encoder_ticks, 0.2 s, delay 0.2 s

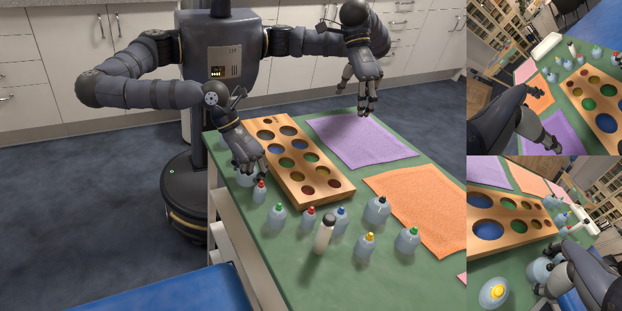R joints 91 38 -85 103 74 -63 31, 562 -63 32, 0 0 -100, 79 62 0, 49, tips 15 13 125, 24 77 125, 7 78 125, -10 40 63, -21 39 57. L joints 100 54 -66 110 76 -97 52, 523 233 189, 0 0 -100, -100 0 0, 96, tips 15 12 123, 23 -106 124, 6 -106 125, -10 -40 66, -21 -39 60. Torso joints 451. Base. Camera 1148 -320 600, -73 27 -63, 30 95 5
3086,2477,1077,3223,2886,1334,2404,49,15,13,125,24,77,125,7,78,125,-10,40,63,-21,39,57,3187,2660,1295,3303,2912,947,2645,96,15,12,123,23,-106,124,6,-106,125,-10,-40,66,-21,-39,60,451,0,0,2048

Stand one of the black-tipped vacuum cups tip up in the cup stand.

3094,2476,1083,3220,2895,1326,2401,34,16,28,122,23,69,124,6,70,123,-10,40,58,-21,40,54,3187,2660,1296,3303,2912,947,2645,96,15,12,123,23,-106,124,6,-106,125,-10,-40,66,-21,-39,59,451,0,0,2048
